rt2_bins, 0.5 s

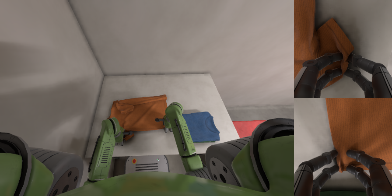R 330 -157 15, 0 0 -100, 100 -1 0, 16, tips 18 -18 146, 18 15 145, -18 15 145, -18 -17 146. L 263 163 15, 0 0 -100, -100 5 0, 1, tips 19 10 142, 18 -6 141, -18 -8 142, -18 8 142. Base. Head -3 58. Camera 98 -3 775, 53 -3 -85, -5 -100 0

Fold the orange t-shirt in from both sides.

0 129 128 128 128 128 128 255 128 146 119 128 103 115 128 102 116 128 152 116 131 128 128 128 128 128 255 128 129 130 128 125 130 128 126 130 128 131 130 128 128 128 128 128
